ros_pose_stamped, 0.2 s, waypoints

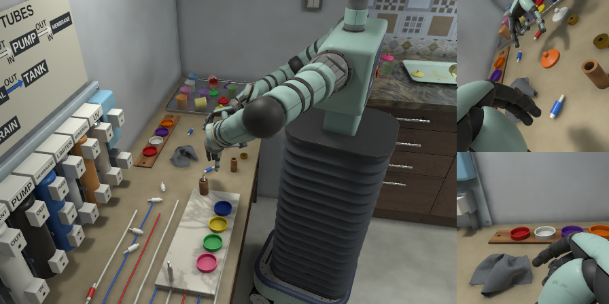R 433 112 951, -8 78 -62, 100 10 0, 47, tips 13 -2 104, 13 80 105, 5 37 62. L 322 325 971, 1 1 -100, -72 70 0, 47, tips 12 -9 104, 20 -69 105, 6 -69 105. Base. Camera -149 1184 1727, 35 -73 -59, -90 -44 0
right_pose: {position: {x: 0.4333, y: 0.1118, z: 0.9509}, orientation: {x: -0.604, y: -0.665, z: -0.294, w: 0.324}}
right_gripper: {position: 0.0474}
right_thumb: {thumb_x: 0.0129, thumb_y: -0.0016, thumb_z: 0.1045}
right_index: {index_x: 0.0127, index_y: 0.0801, index_z: 0.1051}
right_middle: {middle_x: 0.0053, middle_y: 0.0368, middle_z: 0.0620}
left_pose: {position: {x: 0.3219, y: 0.3255, z: 0.9709}, orientation: {x: -0.388, y: 0.922, z: 0.001, w: 0.004}}
left_gripper: {position: 0.0467}
left_thumb: {thumb_x: 0.0123, thumb_y: -0.0095, thumb_z: 0.1045}
left_index: {index_x: 0.0203, index_y: -0.0686, index_z: 0.1052}
left_middle: {middle_x: 0.0056, middle_y: -0.0690, middle_z: 0.1051}
base: {forward: 0.0000, left: 0.0000, turn_left: 0.000}

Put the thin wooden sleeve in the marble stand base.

right_pose: {position: {x: 0.4332, y: 0.1116, z: 0.9510}, orientation: {x: -0.604, y: -0.666, z: -0.295, w: 0.324}}
right_gripper: {position: 0.0476}
right_thumb: {thumb_x: 0.0131, thumb_y: -0.0014, thumb_z: 0.1045}
right_index: {index_x: 0.0123, index_y: 0.0807, index_z: 0.1051}
right_middle: {middle_x: 0.0053, middle_y: 0.0370, middle_z: 0.0617}
left_pose: {position: {x: 0.3158, y: 0.2925, z: 0.9661}, orientation: {x: -0.318, y: 0.948, z: 0.001, w: 0.004}}
left_gripper: {position: 0.0470}
left_thumb: {thumb_x: 0.0124, thumb_y: -0.0092, thumb_z: 0.1045}
left_index: {index_x: 0.0203, index_y: -0.0682, index_z: 0.1051}
left_middle: {middle_x: 0.0056, middle_y: -0.0690, middle_z: 0.1050}
